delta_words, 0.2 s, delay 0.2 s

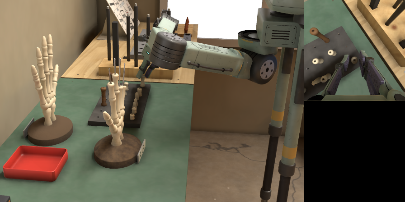R -30 613 1684, -38 88 28, 60 0 80, 29. Base. Camera 1491, 0 40 92, 100 -1 0

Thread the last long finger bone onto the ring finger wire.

R left 1 down 23 tipaway 0 B500500500
